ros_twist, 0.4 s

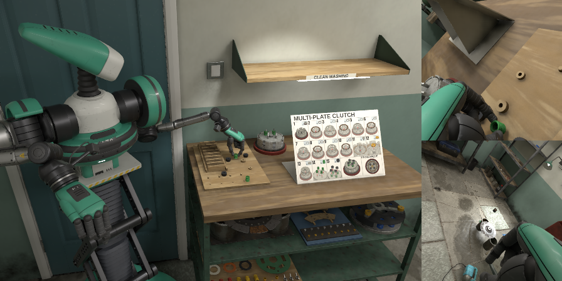R 485 -202 278, 13 2 -99, 97 21 13, 5, tips 15 32 125, 16 61 126, 7 43 74, -10 40 66, -21 39 59. L 119 619 44, -1 0 -100, -74 -67 1, 4, tips 15 -34 123, 16 -61 125, 7 -44 65, -9 -41 57, -21 -39 53. Base. Camera 1076 -389 801, -67 59 -44, 66 75 0

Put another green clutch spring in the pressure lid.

right_twist: {linear: {x: 0.000, y: 0.000, z: 0.000}, angular: {x: 0.00, y: 0.00, z: 0.00}}
right_gripper: {position: 0.005}
right_thumb: {thumb_x: 0.000, thumb_y: 0.000, thumb_z: 0.000}
right_index: {index_x: 0.000, index_y: 0.000, index_z: 0.000}
right_middle: {middle_x: 0.000, middle_y: 0.000, middle_z: 0.000}
right_ring: {ring_x: 0.000, ring_y: 0.000, ring_z: 0.000}
right_little: {little_x: 0.000, little_y: 0.000, little_z: 0.000}
left_twist: {linear: {x: 0.011, y: 0.095, z: 0.129}, angular: {x: 0.25, y: -0.18, z: 0.09}}
left_gripper: {position: 0.000}
left_thumb: {thumb_x: 0.000, thumb_y: 0.000, thumb_z: 0.000}
left_index: {index_x: 0.000, index_y: 0.000, index_z: 0.000}
left_middle: {middle_x: 0.000, middle_y: 0.000, middle_z: -0.004}
left_ring: {ring_x: -0.002, ring_y: -0.002, ring_z: -0.001}
left_little: {little_x: -0.001, little_y: -0.003, little_z: -0.003}
cmd_vel: {linear: {x: 0.000, y: 0.000}, angular: {z: 0.000}}
